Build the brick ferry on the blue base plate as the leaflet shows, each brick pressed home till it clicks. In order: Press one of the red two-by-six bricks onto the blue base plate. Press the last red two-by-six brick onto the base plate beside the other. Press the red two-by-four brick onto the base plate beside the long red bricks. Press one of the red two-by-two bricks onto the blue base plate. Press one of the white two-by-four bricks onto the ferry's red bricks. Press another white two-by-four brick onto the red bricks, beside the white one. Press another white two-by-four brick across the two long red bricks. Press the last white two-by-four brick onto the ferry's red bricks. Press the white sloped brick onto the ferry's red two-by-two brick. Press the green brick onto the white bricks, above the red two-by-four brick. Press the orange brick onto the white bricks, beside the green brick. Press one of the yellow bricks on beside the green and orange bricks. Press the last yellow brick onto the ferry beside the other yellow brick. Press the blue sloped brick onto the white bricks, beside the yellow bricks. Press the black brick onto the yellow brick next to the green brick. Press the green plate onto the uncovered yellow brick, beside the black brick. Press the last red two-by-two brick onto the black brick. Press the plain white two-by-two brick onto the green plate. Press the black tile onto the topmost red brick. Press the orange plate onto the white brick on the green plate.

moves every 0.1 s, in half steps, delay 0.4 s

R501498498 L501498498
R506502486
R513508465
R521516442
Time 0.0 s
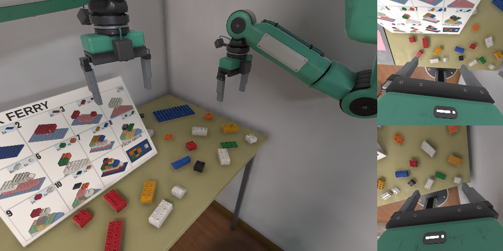C534 R540576400500600500575500566110e617555362 L467552352501600500575499566110e423505270

R526522422
R531526410
R532528406
R532528406
R532528406
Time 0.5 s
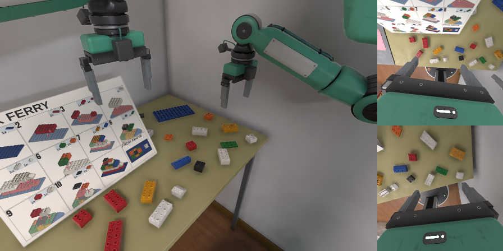C534 R543578391500600500575500566110e621556357 L467552352501600500575499566110e423505270

R532528406
R532528406
R532526406
R534526405
R532528406
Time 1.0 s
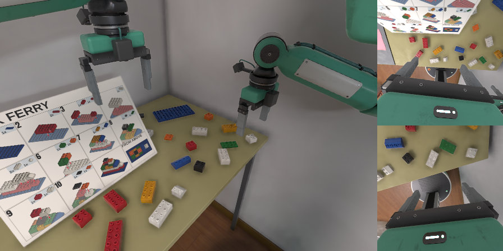C534 R551586365500600500575500566110e635555339 L467552352501600500575499566110e423505270

R532528406
R533528408
R531530410
R527530424
R520530445
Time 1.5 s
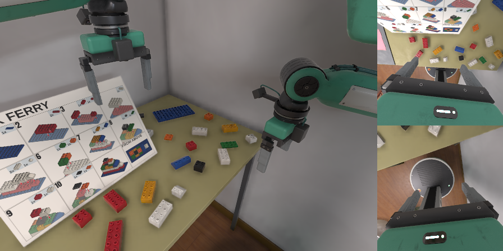C534 R560594339500600500575500566110e649548322 L467552352501600500575499566110e423505270

R512520468
R505508488
hold
hold
hold
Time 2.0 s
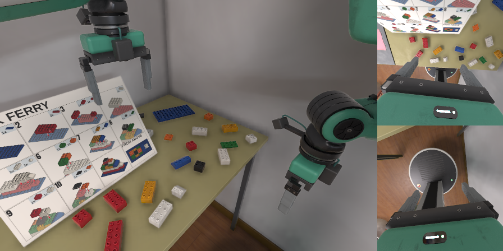C534 R567602320500600500575500566110e658540310 L467552352501600500575499566110e423505270

hold
hold
R504498499
hold
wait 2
B502500496
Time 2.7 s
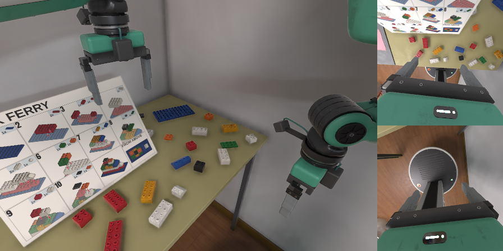C534 R567602319500600499575500566110e659540309 L467552352501600500575499566110e423505270

B506502486
B511504473
B517505460
R498500501 B522505450
B526506441
B529507433
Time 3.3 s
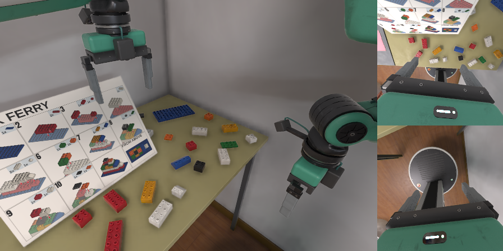C534 R567602319500600499576500565110e659540308 L468552354501600500576499565110e422505273

B531508428
B531508427
B530507428
B529507431
B527506437
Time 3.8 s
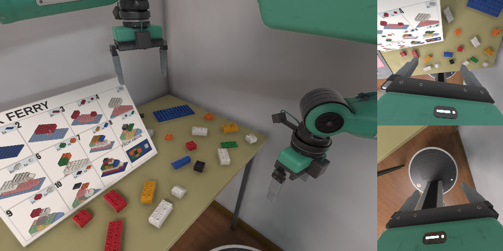C534 R564602327500600499588500548110e652540297 L474552381501600500588499548110e413505311

B523506445
B519505455
B514504468
B508502481
hold
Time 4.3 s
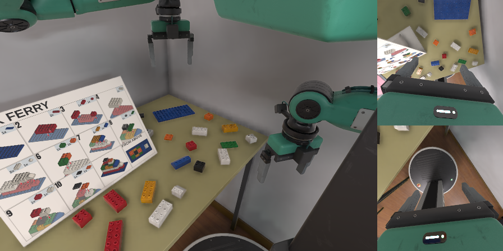C534 R564602336500600499597500525110e641540285 L490552411501600500597499525110e414505362

hold
hold
hold
hold
L495510481
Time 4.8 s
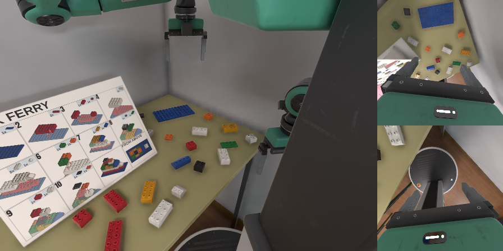C534 R565602341500600499599500512110e635539281 L501552425501600500599499512110e418505382

L487520454500498500500
L479530431500486500500
L473536418500474500500
L471542410500468500500
L471544409500464500500
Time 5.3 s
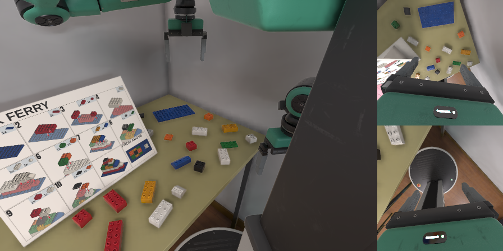C534 R565602341500600499599500512110e635540281 L500553423501600500599499513110e417506380

L471544410500462500500
L473544410500462500500e465510427
L472544408500462500500e467504426
L472542408500462500500
L471542409500462500500
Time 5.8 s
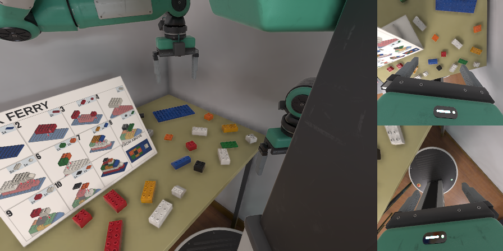C534 R565602341500600499599500512110e635540281 L493564401501600500593499536110e407511363

L471544409501462502500
L471544410501462502500
L473542410500462500500
L473542410500462500500
L471544410500464500500e480474437
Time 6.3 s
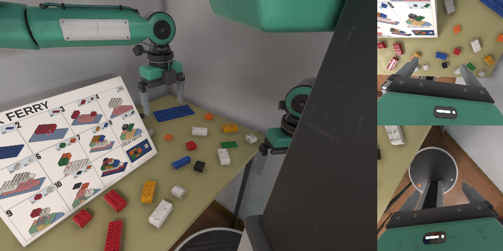C534 R565602341500600499599500512110e635540281 L485576376501600500574499568110e398513341

L471544410500464500500e482470443
L471542410500462500500
L473542410498462501500
L473544410500462500500
L471544410501462502500
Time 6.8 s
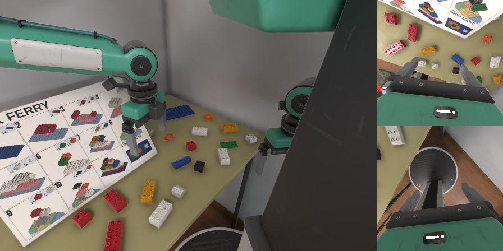C534 R565602340500600499599500512110e635540281 L476589351501600500544499590110e392508321

L474542414500464500500
L479534431500472500500
L484526450500478500500e503492466
R502500499 L489522460500482500500e510496447
L489520460498484501500e518498429
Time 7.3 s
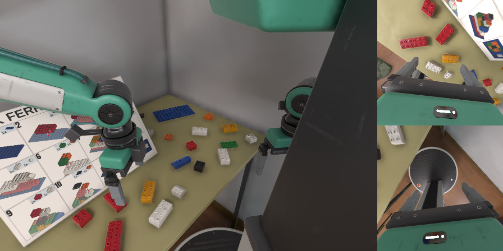C534 R565602340500600499599500512110e635540281 L468602326500600500509500600110e389502306

L488526456498486501500e519498433
L488532456501490502500e517500443
L490524472e512502468
Le503500489
L501500502500500500500
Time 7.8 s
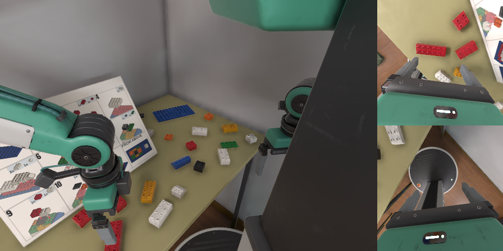C534 R565602340500600499599500512110e635540281 L463610311500600500487500599110e391499292

L502498501
hold
hold
hold
L504498501
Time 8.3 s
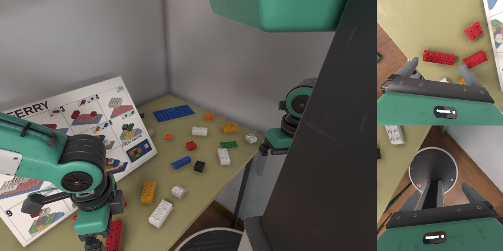C534 R565602340500600499599500512110e635540281 L460615305500600500482500598110e393499284

hold
hold
L499518498e509508487
L498536494e519518472
L500540494e524522466
L501534498e523520471
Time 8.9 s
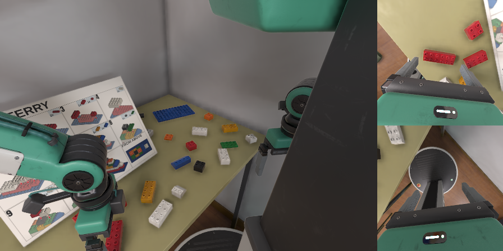C534 R565602340500600499599500512110e635540281 L461615305500600500482500598110e394499284

L500524500e518514476
L502512499e514508482
L502504501
hold
hold
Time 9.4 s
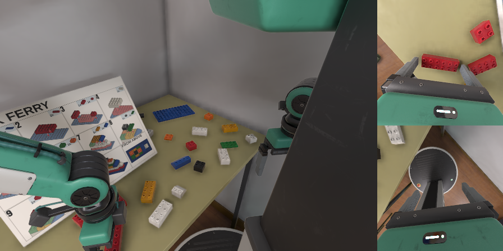C534 R565602340500600500599500512110e635540281 L460624304500600500482500598110e398504278

L500498500500500500470
hold
hold
hold
hold
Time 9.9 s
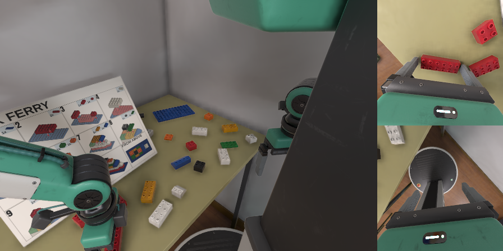C534 R565602340500600499599500512110e635540281 L460625304500600500482500598108e400505276

hold
L502472501e498484486
L504442505e496466472
L506422515500508500500e486456485
L510412528500516500500
L516420552500520500500
L522436573500522500500
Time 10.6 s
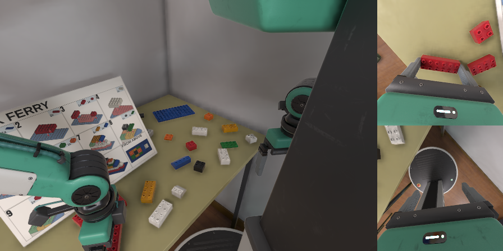C534 R565602340500600499599500512110e635540281 L460621304500600500482500598094e400504275

L528460588500524500500
L531480597501522502500
L534494599501522502500e527578536
L535502598500522500500
L534508601500522500500
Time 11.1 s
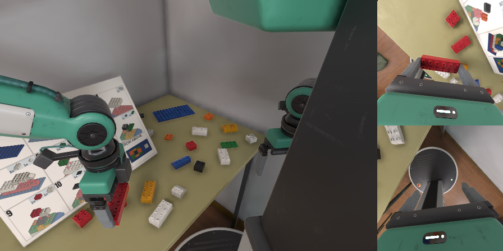C534 R565602340500600499599500512110e635540281 L464601318500600500499500600094e395497278

L534508599500522500500
L534506599500522500500
L534504599500522500500e535562573
L531502597500522500500
L530502600500522500500
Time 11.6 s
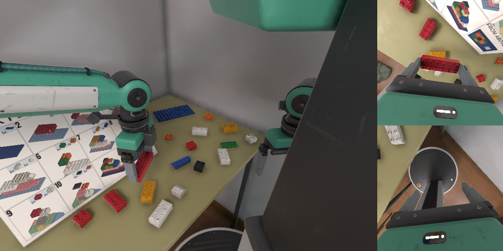C534 R565602340500600499599500512110e635540281 L473601345500600500520500598094e403517288

L526502601500522500500
L521500600502522499500
L518498601502522499500e528522586
L516498602500522500500e526514588
L512496603500522500500e528510586
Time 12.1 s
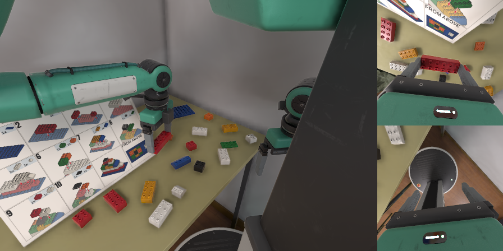C534 R565602340500600499599500512110e635539281 L481602370500600500539500592094e414535308

L509496601500522500500e527504582
L505496600500522500500
L501494601502522499500
L501496601502522499500
L499498602500522500500
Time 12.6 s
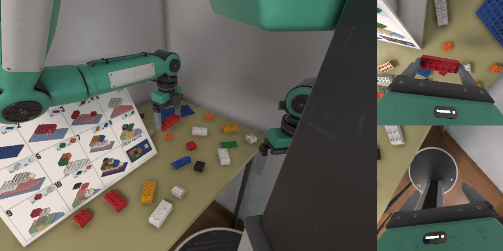C534 R565602341500600499599500512110e635540281 L486602402500600500560500580094e422541332

L497502601500522500500
L495506601502522499500
L497514601502522499500
L496522597502522499500e544474577
L493538587500522500500
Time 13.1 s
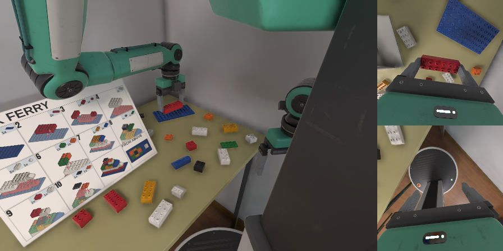C534 R565602340500600499599500512110e635540281 L486602431500600499576500565094e431539354

L493552572500522500500
L496558545502514499500
L498552521502506501500
L499530504
L499508498
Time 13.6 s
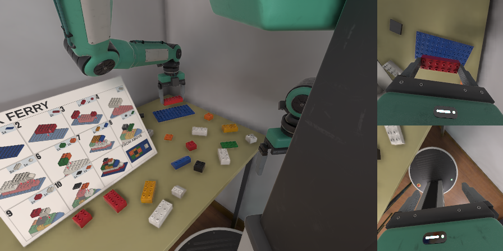C534 R565602341500600499599500512110e635539281 L485610457500600499588500547094e443533374

hold
hold
hold
hold
hold
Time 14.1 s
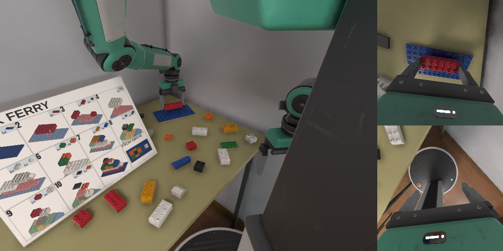C534 R565602340500600499599500512110e635539281 L484619462500600500590500543094e452532380

L501498496
hold
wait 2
L497506497502500499500
L496514495
L497512497502502499500
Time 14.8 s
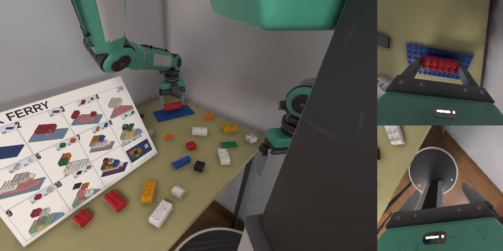C534 R565602340500600499599500512110e635539281 L484619462500600500590500543094e452532380

L501506498
L501502498
hold
hold
hold
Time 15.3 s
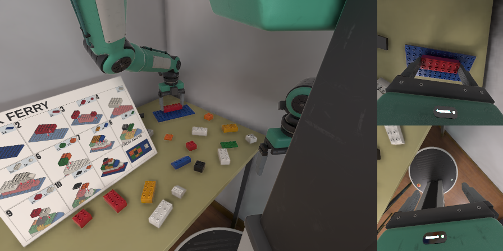C534 R565602340500600499599500512110e635539281 L483621461500600501591499542094e452533379

L499500498500498500500
hold
L499500498
L501500498
L501502498
L501510498
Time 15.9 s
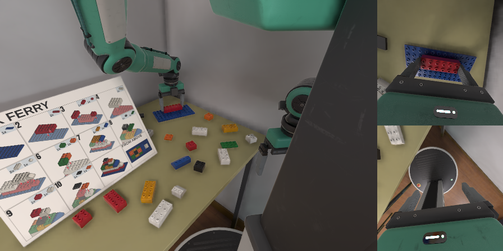C534 R565602340500600499599500512110e635539281 L483622461500600501590499543094e453533379

L499518498
L499526498
L499534498
L499536498
hold
hold
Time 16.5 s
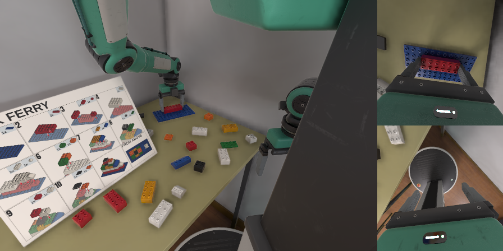C534 R565602340500600500599500512110e635539281 L484622461500600501590499543094e454533380

hold
L499512498
L499502498499502498512
L499498498
hold
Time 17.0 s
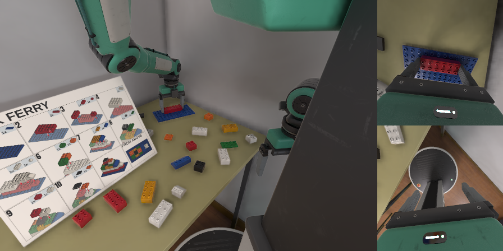C534 R565602340500600500599500512110e635539281 L484624461500600501590500543095e455533380

hold
L501492496
L499468498
L498442499500498500503
L489418497e450486493
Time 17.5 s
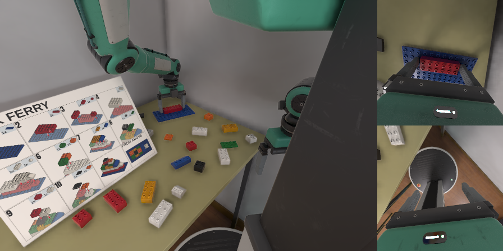C534 R565602341500600499599500512110e635540281 L484624462501600500591499543107e454533380

L478404496500496500500e442480493
L459406493500494500500e439478488
L440418487500494500500
L419442479500494500500
L405466470500494500500
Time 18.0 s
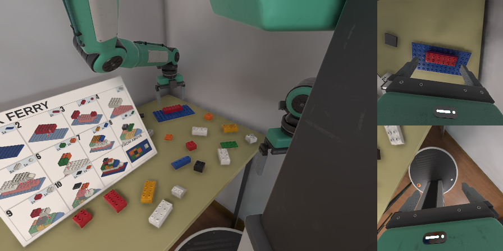C534 R565602341500600499599500512110e635539281 L482610461501600501590499544110e447532378

L400486461498494501500
L402498454498494501500
L405502449500496500500
L408502445500496500500e438482440
L413500439500494500500e440478440
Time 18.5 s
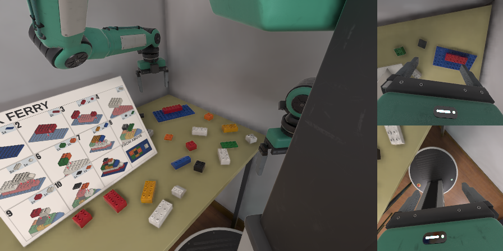C534 R565602340500600499599500512110e635539281 L461594456501600501587499549110e429527371

L416496436500494500500
L419496431498494501500
L420496429498494501500
L421496426500494500500
L423496424500494500500
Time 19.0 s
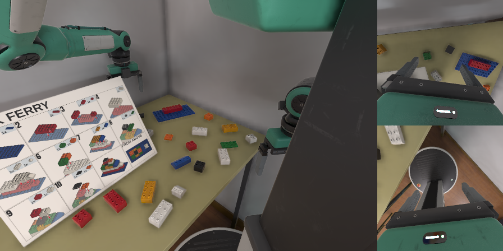C534 R565602340500600499599500512110e635540281 L435594441501600501585499553110e411523354

L425496423
L427498423500496500500
L430500420500494500500
L430500420500494500500
L432504419500494500500
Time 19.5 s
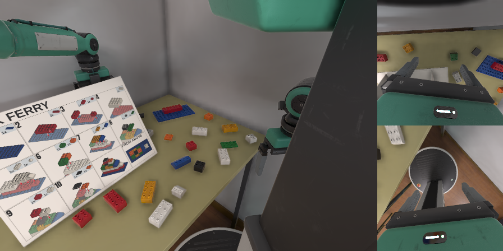C534 R565602340500600499599500512110e635540281 L415594423501600500582499558110e397515335

L433510417498494501500e473438456
L435516416498494501500
L438520418500494500500
L442528417500494500500
L446534417
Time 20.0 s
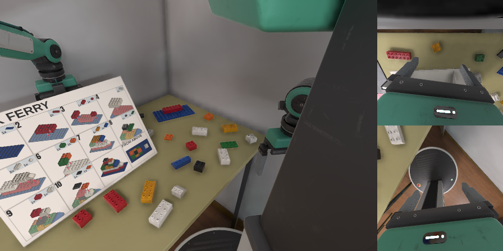C534 R565602340500600499599500512110e635540281 L392595399501600501578499562110e388500317

L448544419501496502500
L454550425501494502500
L467552441
L478546458498498501500
L490526480
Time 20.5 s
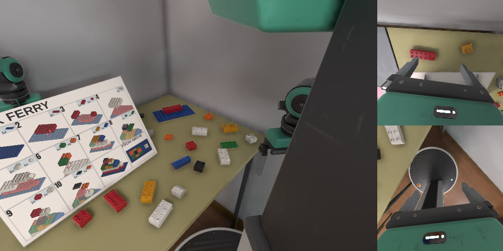C534 R565602340500600499599500512110e635540281 L375604376501600500575499566110e383487308

L500506494
hold
hold
hold
hold
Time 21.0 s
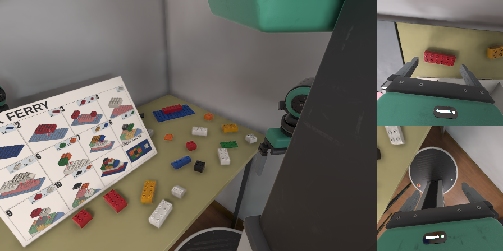C534 R565602340500600499599500512110e635540281 L368615365500600500573500568110e385490305

hold
hold
L502498501
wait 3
L501518496502498499500
L500538494
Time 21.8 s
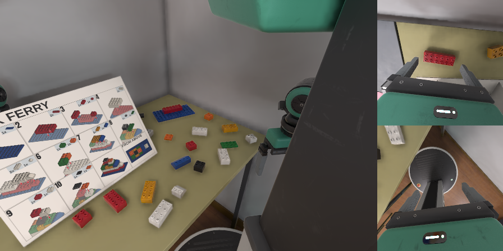C534 R565602340500600499599500512110e635540281 L368615365500600500573500568110e385490305

L501540496500498500500
L501532498
L501522498
L502512499
L502504499
hold
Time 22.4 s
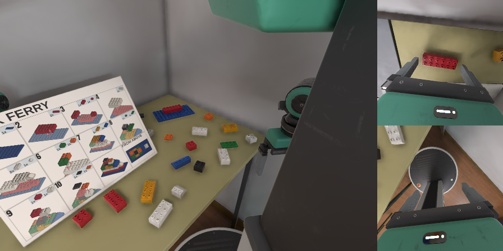C534 R565602340500600499599500512110e635540281 L368621364501600500572499569110e387497305

hold
L502498499500500500470
hold
hold
hold
